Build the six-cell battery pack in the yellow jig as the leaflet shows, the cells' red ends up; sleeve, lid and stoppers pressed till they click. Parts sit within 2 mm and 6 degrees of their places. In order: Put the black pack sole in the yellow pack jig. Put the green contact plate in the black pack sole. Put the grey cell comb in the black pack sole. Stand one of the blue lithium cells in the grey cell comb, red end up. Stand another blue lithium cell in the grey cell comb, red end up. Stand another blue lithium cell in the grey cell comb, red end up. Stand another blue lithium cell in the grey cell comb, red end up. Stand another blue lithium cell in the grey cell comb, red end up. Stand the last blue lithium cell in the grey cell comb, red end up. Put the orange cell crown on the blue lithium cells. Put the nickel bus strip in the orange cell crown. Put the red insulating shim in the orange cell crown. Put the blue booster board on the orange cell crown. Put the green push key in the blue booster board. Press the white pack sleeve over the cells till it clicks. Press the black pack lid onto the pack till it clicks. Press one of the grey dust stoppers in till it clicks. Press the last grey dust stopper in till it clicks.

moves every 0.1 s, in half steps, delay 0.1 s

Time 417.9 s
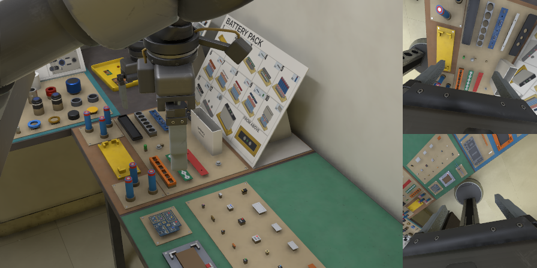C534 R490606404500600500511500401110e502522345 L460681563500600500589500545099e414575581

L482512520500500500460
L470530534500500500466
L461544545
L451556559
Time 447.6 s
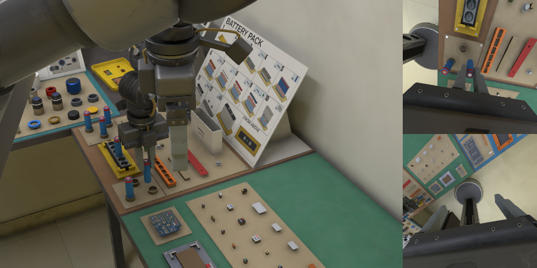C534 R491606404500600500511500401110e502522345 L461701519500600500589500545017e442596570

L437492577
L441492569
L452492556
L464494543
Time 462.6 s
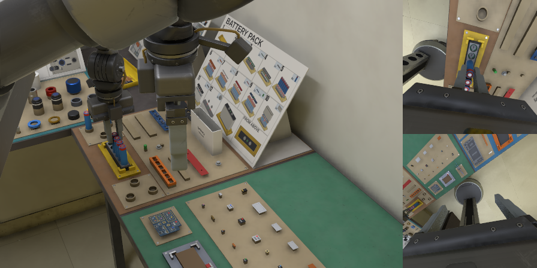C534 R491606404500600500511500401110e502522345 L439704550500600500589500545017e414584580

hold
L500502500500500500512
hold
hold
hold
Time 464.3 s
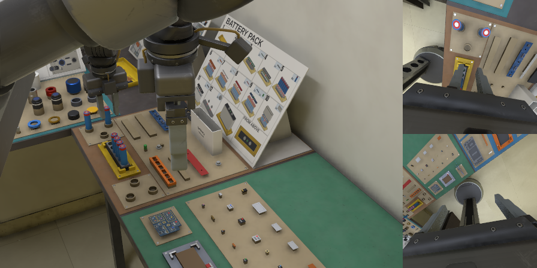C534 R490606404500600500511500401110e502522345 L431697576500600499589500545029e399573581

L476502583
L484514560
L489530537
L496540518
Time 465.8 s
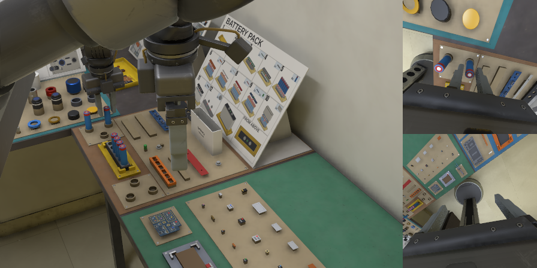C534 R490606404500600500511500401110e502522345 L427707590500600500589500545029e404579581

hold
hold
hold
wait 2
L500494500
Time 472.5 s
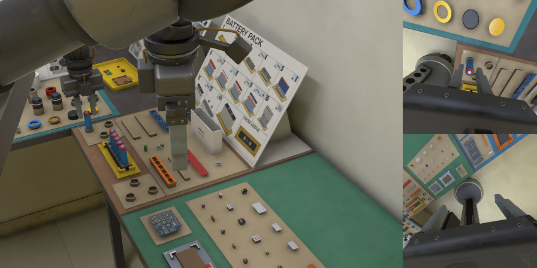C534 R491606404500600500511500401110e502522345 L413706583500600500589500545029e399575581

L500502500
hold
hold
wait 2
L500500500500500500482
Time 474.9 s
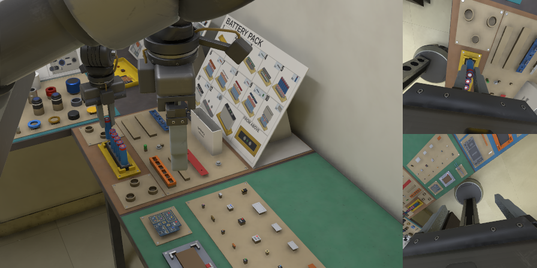C534 R491606404500600500511500401110e502522345 L433699561500600500589500545017e404577581

L502500496
hold
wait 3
L502500496
L503502493
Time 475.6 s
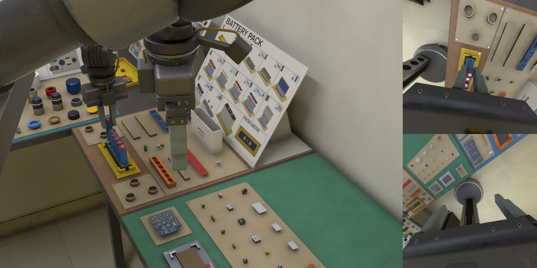C534 R490606404500600500511500401110e502522345 L433699560500600500589500545017e405577581

L503506493
L502510496
L502512499
L502514499
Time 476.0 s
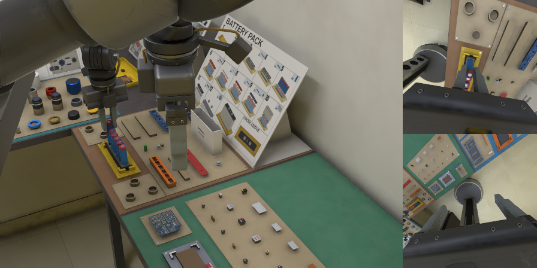C534 R490606404500600500511500401110e502522345 L434701559500600500589500545017e406579581

L499514498
L499514498
L500512500
L500508500
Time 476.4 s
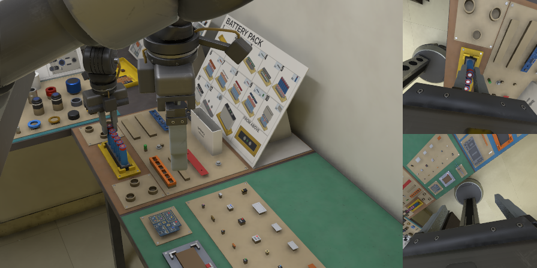C534 R490606404500600500511500401110e502522345 L434704559500600500589500545017e408581581

hold
hold
L500500500500500500517
hold
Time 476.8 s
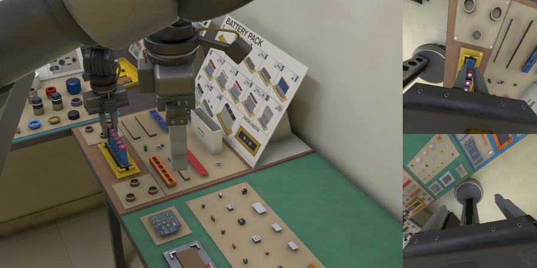C534 R490606404500600500511500401110e502522345 L434704559500600500589500545021e408581581

hold
hold
hold
L502490499
L502480496
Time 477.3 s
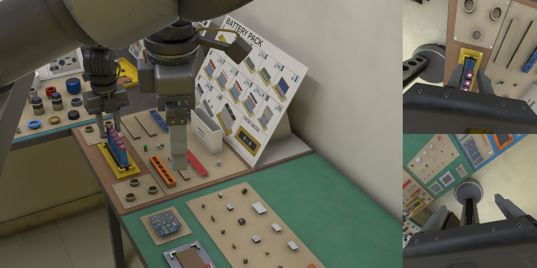C534 R490606404500600500511500401110e502522345 L434704559500600500589500545034e408581581

L509466491
L518460484
L536468472
L553484460
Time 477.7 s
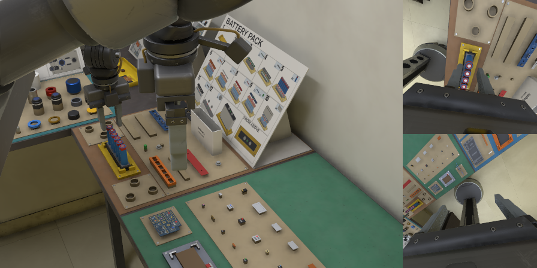C534 R490606404500600500511500401110e502522345 L438697556501600500589499546034e407578581

L569498446
L583508434e590540485
L591520428
L590532429
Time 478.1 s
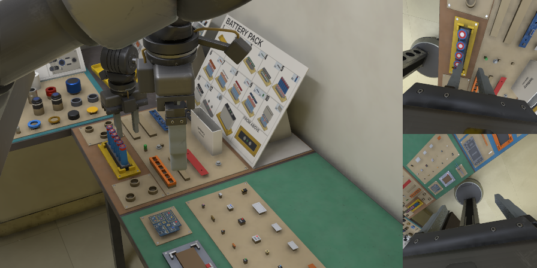C534 R490606404500600500511500401110e502522345 L453698544500600500589499545034e423586578

L583542434
L575546440
L559542451
L543538464
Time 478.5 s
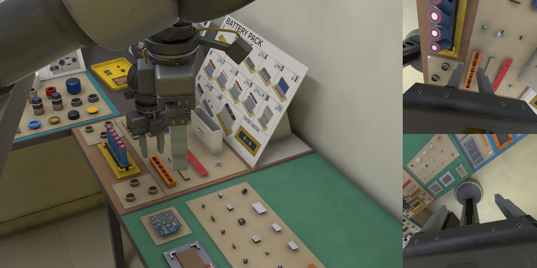C534 R491606404500600500511500401110e502522345 L468707532500600500589500545034e441596570

L523538481
L509540491
L500530497
L500518500
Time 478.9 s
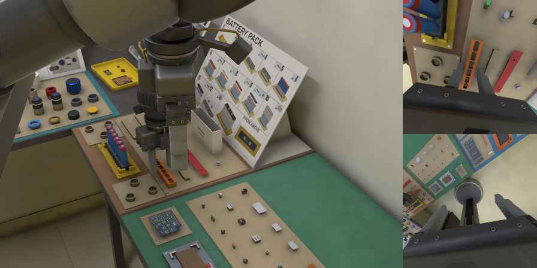C534 R490606404500600500511500401110e502522345 L471714530500600500589500545034e445602566

hold
hold
hold
L500500500
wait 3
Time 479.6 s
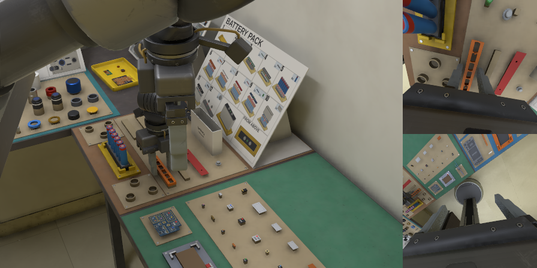C534 R490606404500600500511500401110e502522345 L471715530500600500589500545034e444602566

L500500500500500500484
hold
hold
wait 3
L499494498500500500493
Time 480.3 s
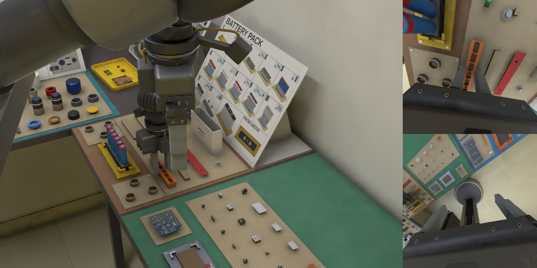C534 R490606404500600500511500401110e502522345 L471715530500600500589500545023e444602566

L498486501
L488474511
L473466524
L455456540
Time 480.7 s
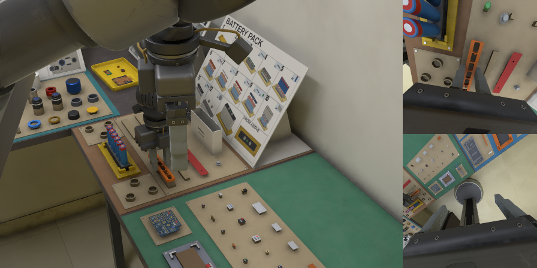C534 R491606404500600500511500401110e502522345 L469711532500600500589500545023e441599569

L437448557498500501504e431444544
L429446563
L431448561
L441458549
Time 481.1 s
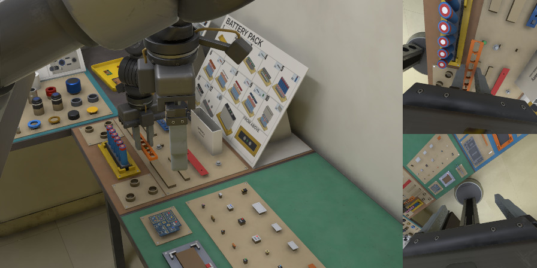C534 R490606404500600500511500401110e502522345 L456700543500600500589500545023e426588577

L456468538
L471478525
L484486516
L491494509
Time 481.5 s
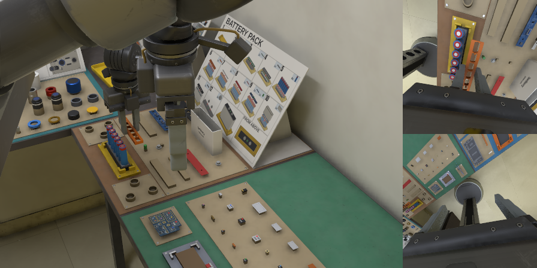C534 R490606404500600500511500401110e502522345 L449695549500600500589500545023e417582580

hold
hold
hold
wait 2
L490500497
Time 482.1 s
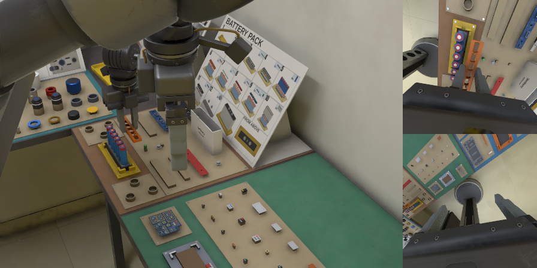C534 R490606404500600500511500401110e502522345 L449695550500600500589500545023e416582580

L482500496
L471500494
L467502492502502499500
L467504492
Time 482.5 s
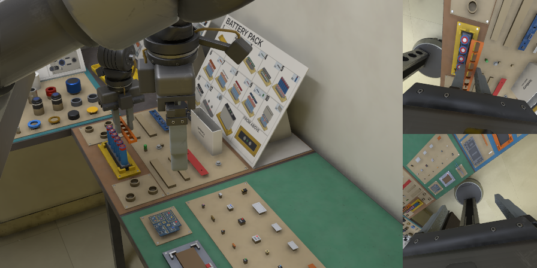C534 R490606404500600500511500401110e502522345 L444695549500600500589500545023e413582580

L473504492
L482506496
L490508497
L497510500
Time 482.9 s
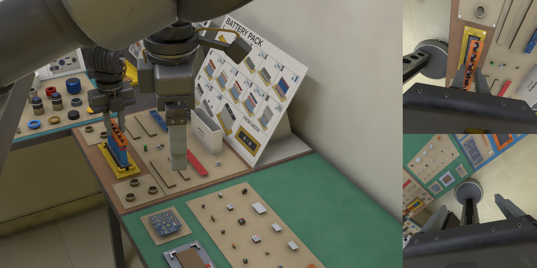C534 R490606404500600500511500401110e502522345 L440697548500600500589500545023e412582581

L497514500
L500516500
L500516500
L500512500
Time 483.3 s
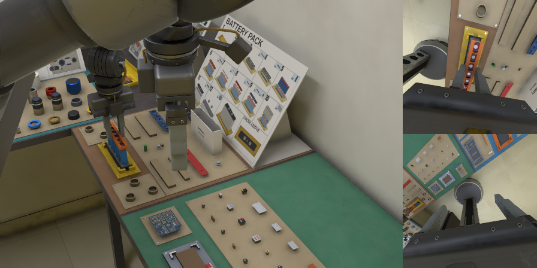C534 R490606404500600500511500401110e502522345 L440700548500600500590500545023e413583580

hold
hold
L500500500500500500510
L500500500500500500507
hold
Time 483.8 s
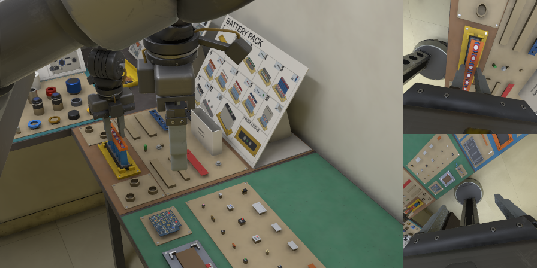C534 R490606404500600500511500401110e502522345 L440700548500600500589500545027e413584580

hold
hold
L500490500
L502482503
L512478516
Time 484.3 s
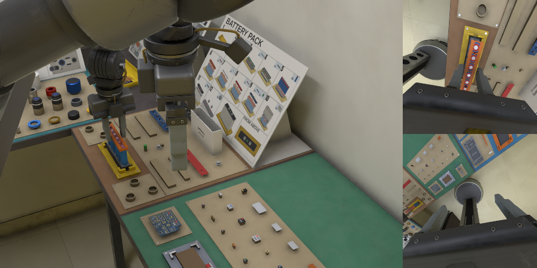C534 R490606404500600500511500401110e502522345 L440699548500600500590500545030e412583580

L522480531
L536490551
L549502569
L556518583
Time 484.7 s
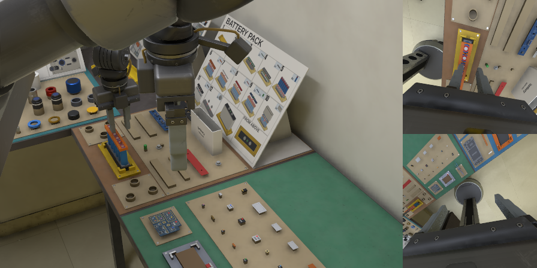C534 R490606404500600500511500401110e502522345 L445696555500600500589500545030e412581581

L564528590
L566532593e550518491
L567532595
L567530595
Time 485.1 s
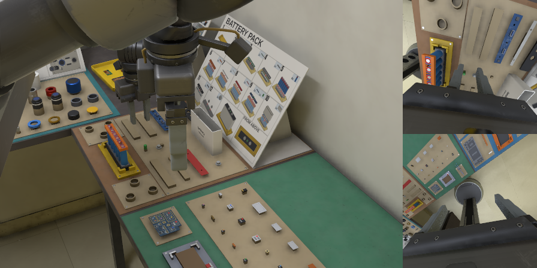C534 R490606404500600500511500401110e502522345 L457702573500600500589500545030e421584579

L564532590
L559530586
L554528579
L542524563
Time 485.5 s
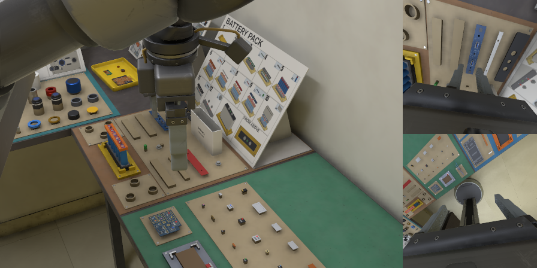C534 R490606404500600500511500401110e502522345 L470708591500600500589500545030e434592574

L532522546
L519524526
L508530511
L500526503
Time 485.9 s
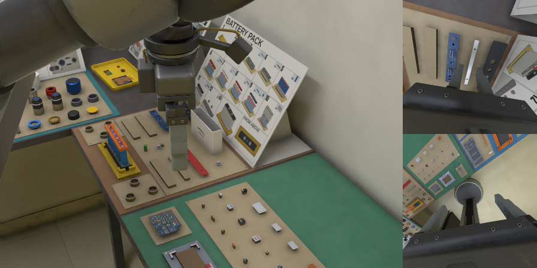C534 R491606404500600500511500401110e502522345 L476713599500600500589500545030e442600568

L500518500
hold
L500502500
hold
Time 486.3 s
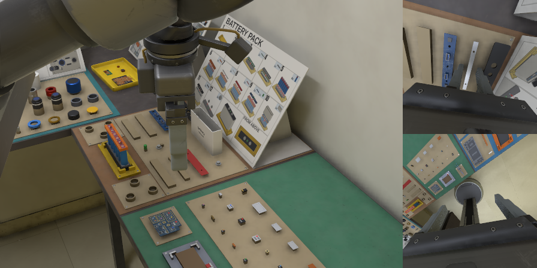C534 R490606404500600500511500401110e502522345 L476716599500600500589500545030e443602567

hold
hold
L499500498500500500478
hold
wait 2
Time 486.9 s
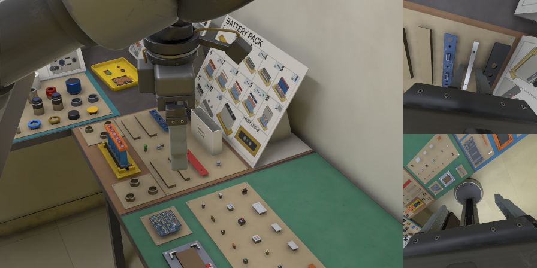C534 R490606404500600500511500401110e502522345 L476716599500600500589500545013e443602567

hold
hold
L500494500
L500486500500500500497
L497478492
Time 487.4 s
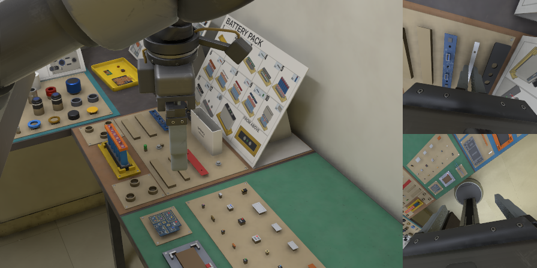C534 R491606404500600500511500401110e502522345 L476716599500600500589500545009e442601568

L489470478
L477466460
L464466439
L456468424
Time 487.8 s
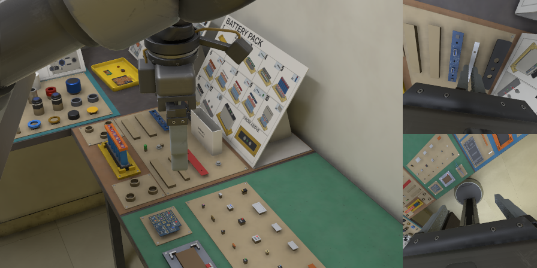C534 R491606404500600500511500401110e502522345 L473710594500600501589500545009e434593574

L450468413498498501500
L448468407
L446468403e456466517
L446468403
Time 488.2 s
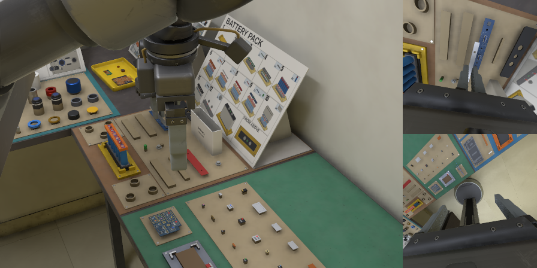C534 R490606404500600500511500401110e502522345 L463703577500600501589500545009e423585579

L446468403
L449470411
L454472422
L465478437
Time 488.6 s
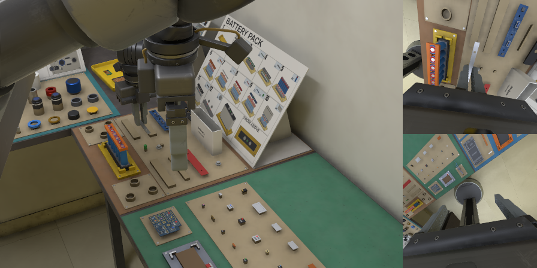C534 R490606404500600500511500401110e502522345 L453697558500600501589500545009e416582580

L473484451
L482490468
L489494481
L495498489
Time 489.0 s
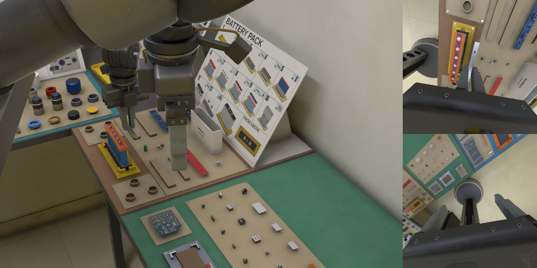C534 R490606404500600500511500401110e502522345 L448694550500600500589500545009e415581580

hold
hold
hold
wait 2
L493500497
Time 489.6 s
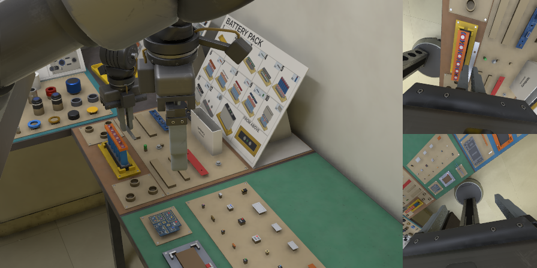C534 R490606404500600500511500401110e502522345 L448694549500600500589500545009e415582580

L485500496
L475502496500502500500
L469502495
L469504495
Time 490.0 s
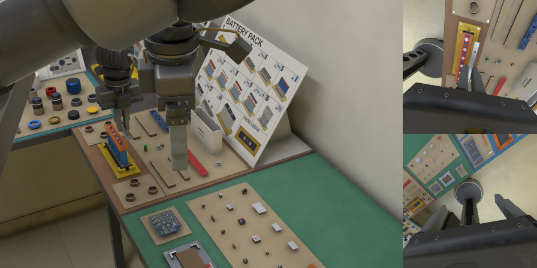C534 R491606404500600500511500401110e502522345 L443694548500600500589500545009e413581581

L478506496
L486508498
L493510497
L497512500
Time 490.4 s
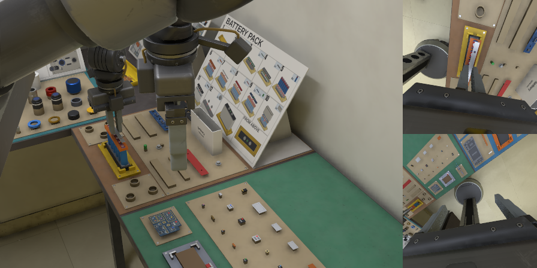C534 R490606404500600500511500401110e502522345 L440696547500600500589500545009e411581581

L500512500
L500510500
L499508498
hold
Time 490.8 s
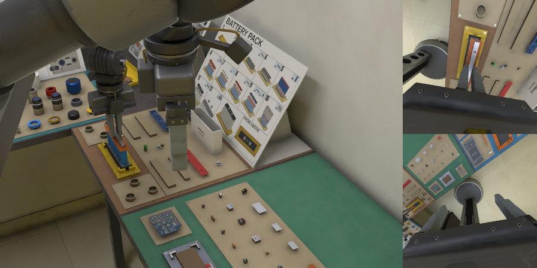C534 R490606404500600500511500401110e502522345 L440698547500600500589500545009e412582580

hold
L500500500
hold
hold
L500500500500500500525
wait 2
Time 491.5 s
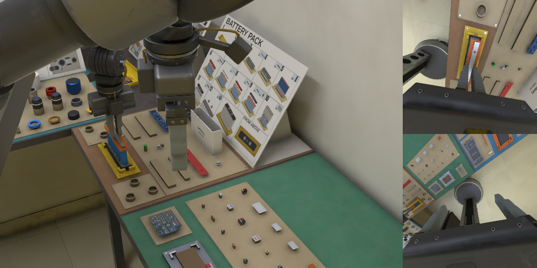C534 R490606404500600500511500401110e502522345 L440698547500600500590500545017e412583580

hold
hold
hold
L502496499
L504488499
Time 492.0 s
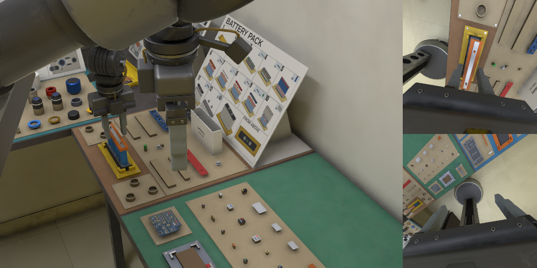C534 R490606404500600500511500401110e502522345 L440698547500600500590500545034e412583580

L516484498
L534488496
L559498490
L582508488e567522487
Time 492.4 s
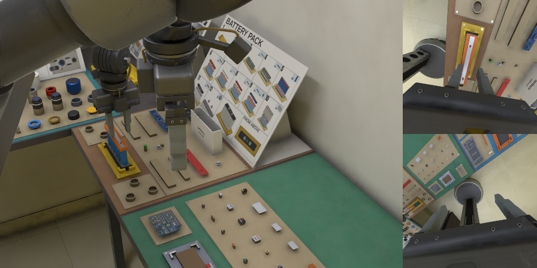C534 R490606404500600500511500401110e502522345 L446696547500600500590500545034e416583580

L598520487e584530480
L606530486e591534472
L609538484e593540466
L609538484e592540460
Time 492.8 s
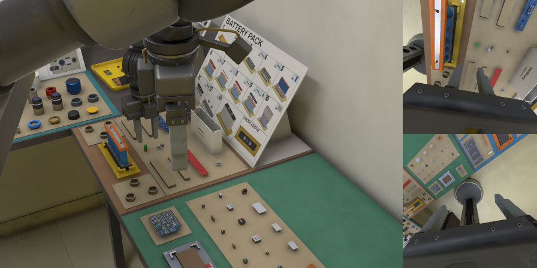C534 R491606404500600500511500401110e502522345 L467702544499600500590501545034e433590575

L604536485e586536456
L598536487
L585532489
L566526490
